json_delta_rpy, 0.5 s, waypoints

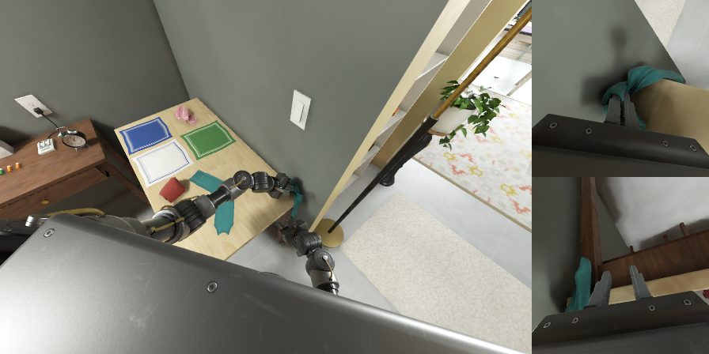R 436 13 742, 52 48 -70, -69 73 -1, 33. L 582 13 828, 45 -62 -64, -61 32 -73, 4. Base. Head 15 55. Camera 120 19 1558, 55 15 -82, 26 -97 0

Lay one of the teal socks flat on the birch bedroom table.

{"right": {"position": {"x": -0.6, "y": -12.7, "z": -1.4}, "rotation": {"roll": -0.3, "pitch": 0.2, "yaw": 0.1}, "grip": 0.64}, "left": {"position": {"x": -0.1, "y": 0.7, "z": -0.2}, "rotation": {"roll": 0.0, "pitch": 0.1, "yaw": 0.0}, "grip": 0.00}, "base": {"forward": 0.1, "left": 0.0, "turn_left": 0.0}, "head": {"pan": 0.1, "tilt": 0.1}}
